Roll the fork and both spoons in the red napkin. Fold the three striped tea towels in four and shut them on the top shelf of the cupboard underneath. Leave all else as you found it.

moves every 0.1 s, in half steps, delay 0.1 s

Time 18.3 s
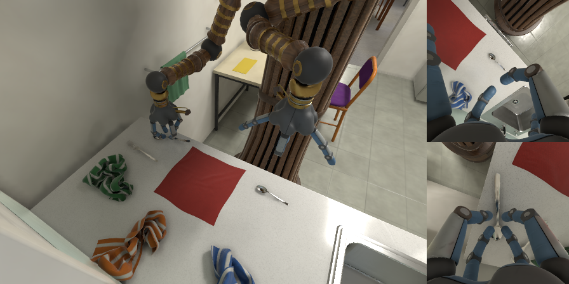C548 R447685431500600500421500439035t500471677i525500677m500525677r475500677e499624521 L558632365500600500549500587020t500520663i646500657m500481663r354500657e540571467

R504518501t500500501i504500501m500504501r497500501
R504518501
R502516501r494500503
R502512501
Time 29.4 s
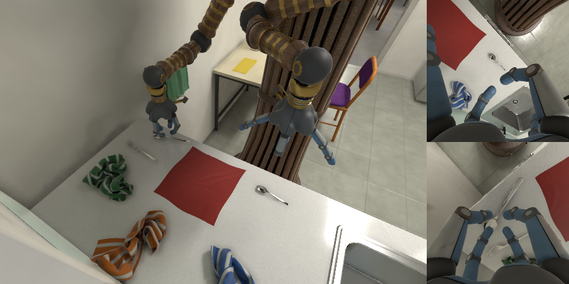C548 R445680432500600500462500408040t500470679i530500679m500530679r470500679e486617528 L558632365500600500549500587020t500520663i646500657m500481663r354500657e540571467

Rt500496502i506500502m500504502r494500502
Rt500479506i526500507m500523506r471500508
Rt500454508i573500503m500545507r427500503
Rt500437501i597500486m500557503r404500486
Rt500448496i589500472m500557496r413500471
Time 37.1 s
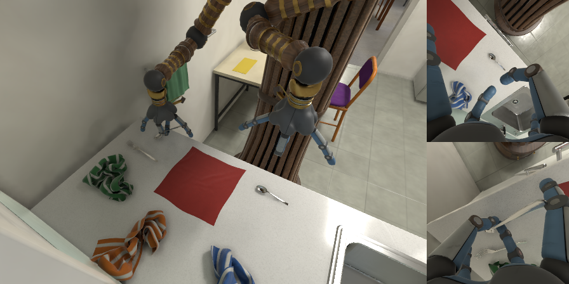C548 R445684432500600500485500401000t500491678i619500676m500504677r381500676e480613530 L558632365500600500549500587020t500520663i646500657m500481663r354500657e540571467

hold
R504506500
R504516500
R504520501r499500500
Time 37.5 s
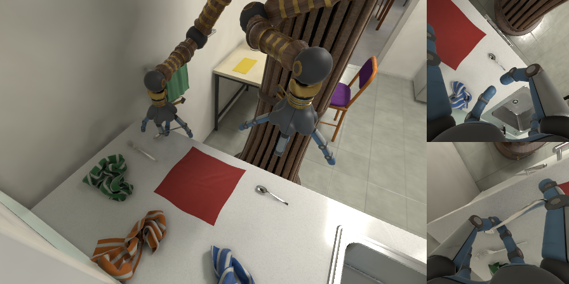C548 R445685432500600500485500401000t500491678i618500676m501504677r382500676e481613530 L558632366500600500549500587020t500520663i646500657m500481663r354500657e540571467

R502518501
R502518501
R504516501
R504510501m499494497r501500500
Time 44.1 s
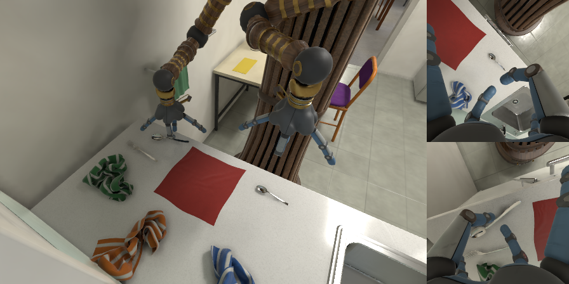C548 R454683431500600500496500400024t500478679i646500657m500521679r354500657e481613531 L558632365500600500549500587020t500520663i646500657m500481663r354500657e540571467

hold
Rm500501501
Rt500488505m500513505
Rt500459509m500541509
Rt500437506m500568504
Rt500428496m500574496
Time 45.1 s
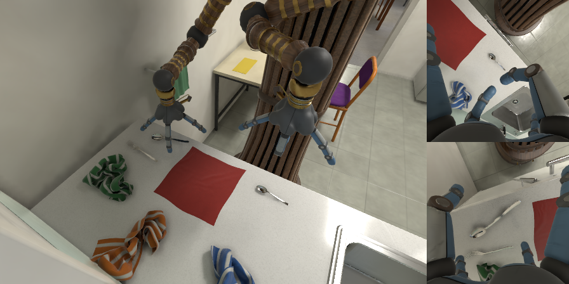C548 R454683431500600500496500400192t500394680i646500657m500606680r354500657e481613531 L558632366500600500549500587020t500520663i646500657m500481663r354500657e540571467

hold
hold
Rt500512500m500495500
R504500501t500514500m500489500
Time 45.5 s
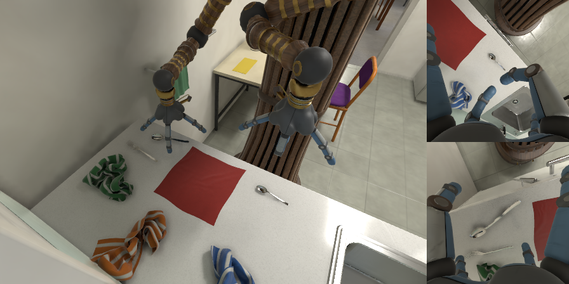C548 R454683431500600500496500400195t500390678i646500657m500610679r354500657e481613531 L558632366500600500549500587020t500520663i646500657m500481663r354500657e540571467

R504502500500502500500t500512500m500488500
R504504500t500507500m500488500
R504504500500502500500t500505500m500488500
R504504500500502500500t500504500m500488500
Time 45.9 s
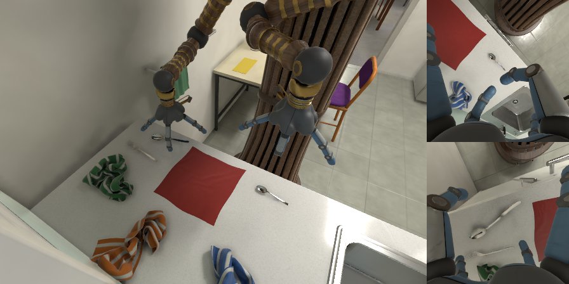C548 R454684431500600500495500400170t500406679i646500657m500595679r354500657e482613531 L558632366500600500549500587020t500520663i646500657m500481663r354500657e540571467

R505504498500502500500t500505500m500488500
R505502498500502500500t500507500m500488500
R504502500499502502500t500508500m500488500
R503504499499502502500t500508500m500488500
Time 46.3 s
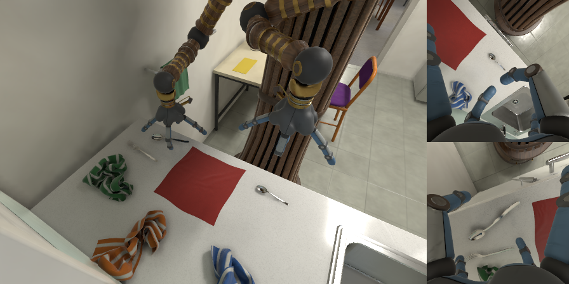C548 R454685430500600500494500400151t500411679i646500657m500582679r354500657e482614531 L558632366500600500549500587020t500520663i646500657m500481663r354500657e540571467

R504504500500502500500t500508500m500488500
R504504500500504500500t500508500m500488500
R504504500t500508500m500488500e497498497
R505504498500502500500t500508500m500488500
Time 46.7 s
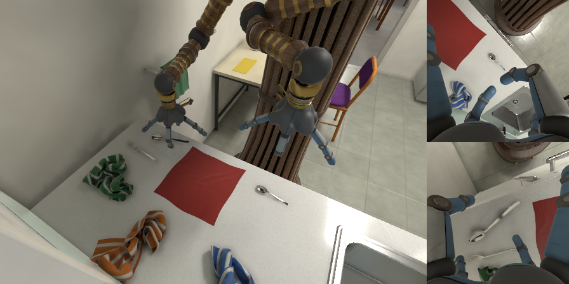C548 R455686430500600500491500400124t500423679i646500657m500566679r354500657e483614530 L558632366500600500549500587020t500520663i646500657m500481663r354500657e540571467

R503504499t500508500m500488500
R503504499500502500500t500511500m500488500
R504502500t500512500m500488500
R505502498500502500500t500512500m500488495
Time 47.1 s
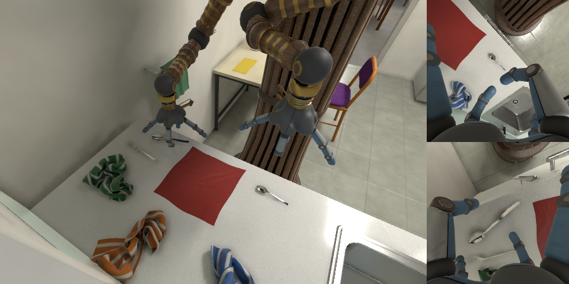C548 R455687430500600500490500401099t500434679i646500657m500552679r354500657e483614530 L558632366500600500549500587020t500520663i646500657m500481663r354500657e540571467

R504502500t500512500m500488490
R504504500499502502500t500512500m500489487
R503504499t500512498m500488489
R504502500500502500500t500512492m500488493
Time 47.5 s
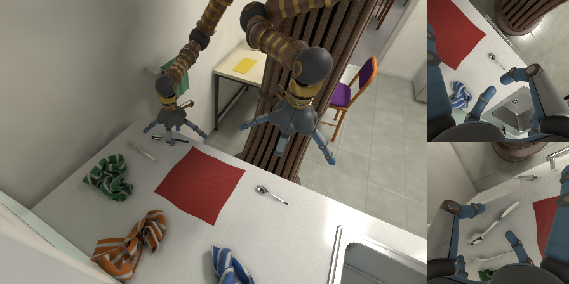C548 R455688430500600500489500401071t500448679i646500657m500539670r354500657e484615530 L558632365500600500549500587020t500520663i646500657m500481663r354500657e540571467

Rt500511489m500489497
R502500501500502500500t500510488
Rt500512491m500494499
Rt500510495m500495500
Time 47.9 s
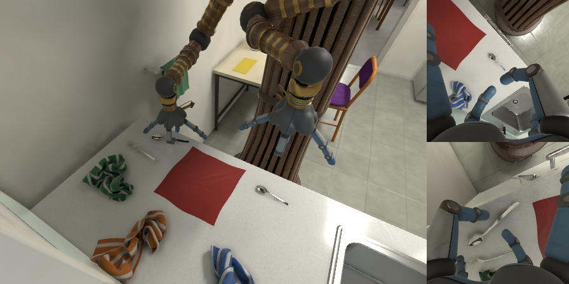C548 R455689429500600500487500401042t500464666i646500657m500526663r354500657e484615530 L558632365500600500549500587020t500520663i646500657m500481663r354500657e540571467

R504498500t500508498m500496500
Rt500505499m500498500
Rt500504500
R502500501t500504500
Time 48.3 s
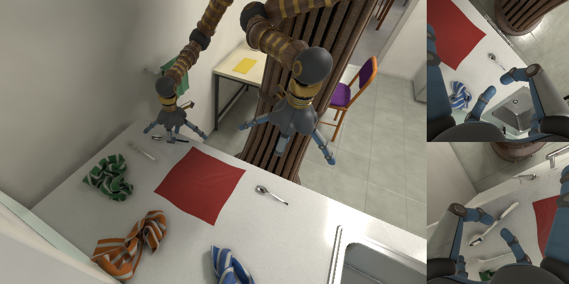C548 R455689429500600500487500401028t500474663i646500657m500521663r354500657e485615529 L558632366500600500549500587020t500520663i646500657m500481663r354500657e540571467

R502506501t500501499i500500501m500498499
R504510501t500503498i497500503m500495497r505500504
R504514501t500501499i500500501m500499499r500500501
R503516499t500502501m500501501r499500499
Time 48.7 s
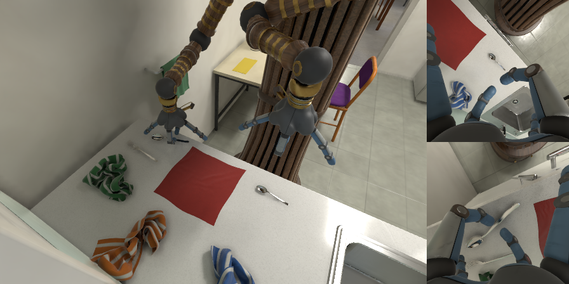C548 R455691429500600500487500401022t500477662i645500658m500519662r356500659e485615529 L558632365500600500549500587020t500520663i646500657m500481663r354500657e540571467

R503518499
R502516501m500502501
R502514501
R504510501
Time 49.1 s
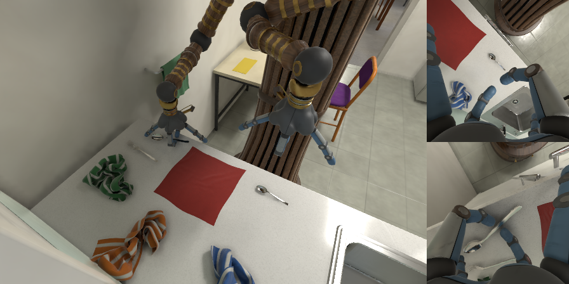C548 R455695429500600500487500401023t500478663i646500658m500521663r354500657e486616529 L558632365500600500549500587020t500520663i646500657m500481663r354500657e540571467

R504506501
R502502501
hold
hold
Rt500503500m500497500
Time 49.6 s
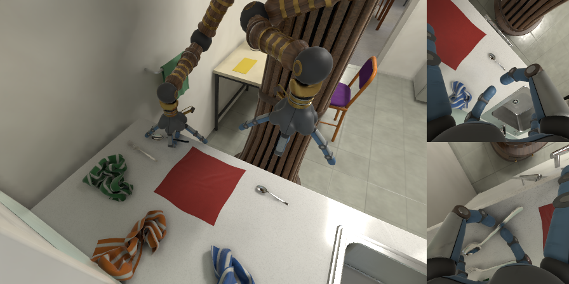C548 R455696429500600500487500401023t500479663i646500658m500521663r354500657e486616529 L558632366500600500549500587020t500520663i646500657m500481663r354500657e540571467

Rt500505500m500495500
hold
Rt500504501m500496501
Rt500504501m500496501
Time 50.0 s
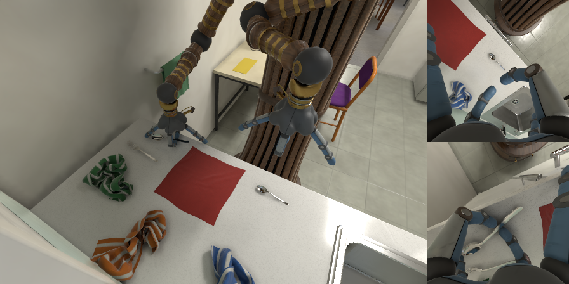C548 R455696429500600500487500401013t500484662i646500658m500517662r354500657e486616529 L558632365500600500549500587020t500520663i646500657m500481663r354500657e540571467

Rt500504501m500496501
R504502501t500505500m500495500
Rt500500499m500499500
Rt500501498i497500502m500497497r503500503
Rt500502497i493500506m500496496r507500506
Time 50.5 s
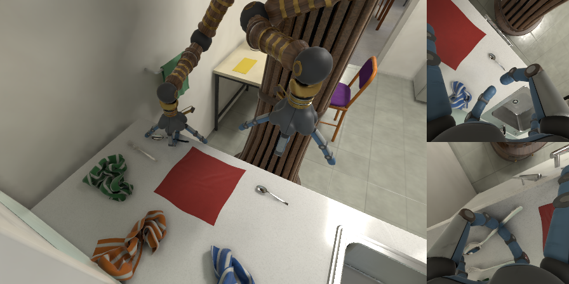C548 R455696429500600499487499401006t500488663i646500658m500513663r354500657e486616529 L558632366500600500549500587020t500520663i646500657m500481663r354500657e540571467

Rt500503498i492500506
Ri492500506m500496498r508500506
Rt500502499i492500506r508500506
hold
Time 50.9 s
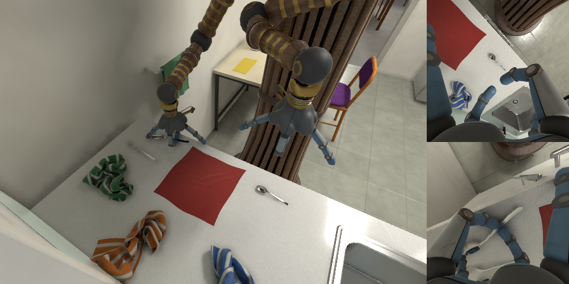C548 R455696429500600500487500401005t500488662i639500663m500512662r360500662e486616529 L558632366500600500549500587020t500520663i646500657m500481663r354500657e540571467

Ri492500506r508500506
hold
hold
R502494501i492500506r508500506
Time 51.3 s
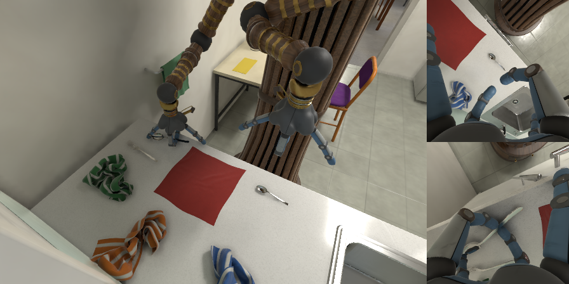C548 R455696429500600500487499401005t500488662i638500664m500512662r362500664e486616529 L558632366500600500549500587020t500520663i646500657m500481663r354500657e540571467

R502486501
R502482501i492500505r508500505
R504482501i494500504r507500504
R504480501t500501500i497500502m500498499
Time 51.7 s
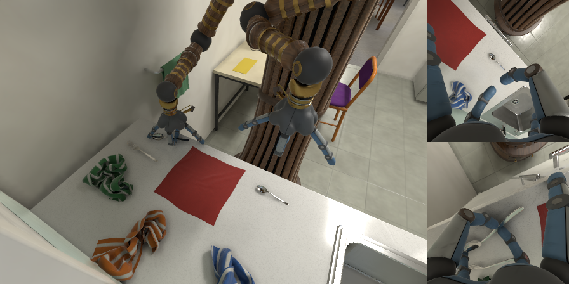C548 R455694429500600500487500401005t500488662i630500670m500512662r368500669e486616529 L558632365500600500549500587020t500520663i646500657m500481663r354500657e540571467

R504480501i498500501r504500502
R502480501i501500499r501500501e489496500
R503482499t500502500m500498499
R503488499t500502499i500500499
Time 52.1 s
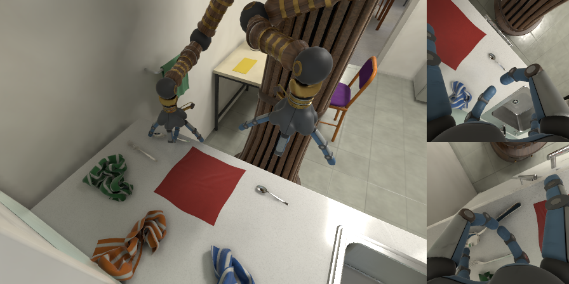C548 R455690429500600500487500401003t500488662i627500672m500511661r373500671e485616530 L558632366500600500549500587020t500520663i646500657m500481663r354500657e540571467

Rt500503501i518500486m500497501r481500486
Rt500503501m500497502
Rt500503502
R502498501t500501499i506500496m500499499r495500496
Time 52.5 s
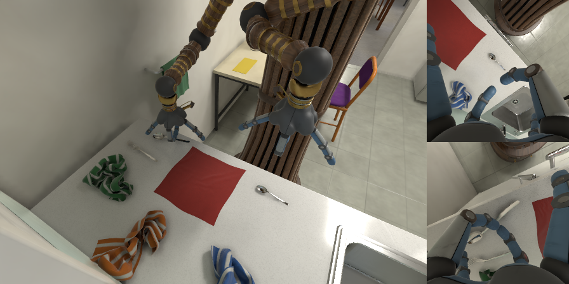C548 R455689429500600500487500401000t500491663i640500662m500509662r359500662e484615529 L558632365500600500549500587020t500520663i646500657m500481663r354500657e540571467

R499496502500504500500t500503498i498500502m500496497r501500501
Ri495500504r504500504
Ri492500506r505500505
Ri493500506r505500504
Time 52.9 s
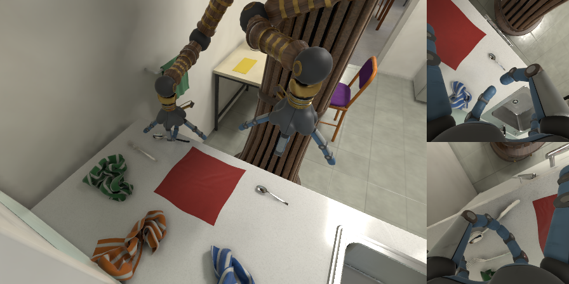C548 R455689429500600500485500401000t500492663i643500660m500508663r356500659e485616529 L558632366500600500549500587020t500520663i646500657m500481663r354500657e540571467

Rt500498502i494500505m500501502r505500504
Rt500476514i489500507m500522514r509500506
Rt500442522i482500510m500558522r517500510
Rt500423517i478500511m500584516r522500511
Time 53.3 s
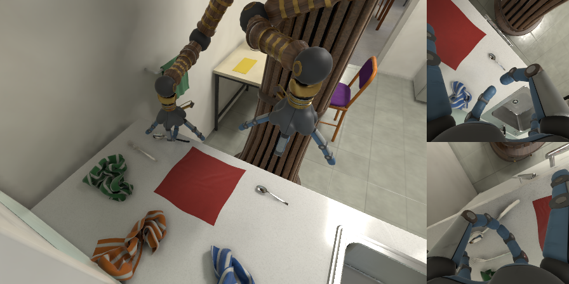C548 R455689429500600500485500401005t500487667i634500667m500512666r366500667e485616529 L558632365500600500549500587020t500520663i646500657m500481663r354500657e540571467

Rt500431505i481500509m500577504r517500507
Rt500459497m500541497r509500502
Rt500474494m500526494r503500500
hold
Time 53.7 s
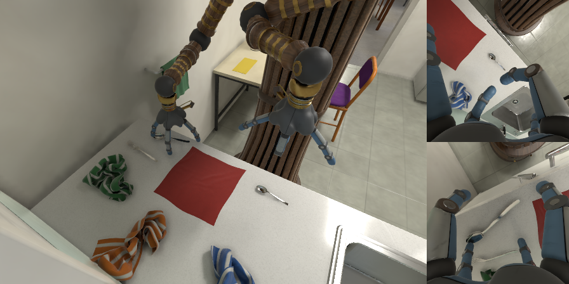C548 R455689429500600500485500401164t500409684i613500677m500592684r389500679e485616529 L558632366500600500549500587020t500520663i646500657m500481663r354500657e540571467

Rr501500500
Ri499500500m500503499
R497490501t500510499i494500500m500495499r507500500
R490478503t500513500i488500500m500489500r512500500
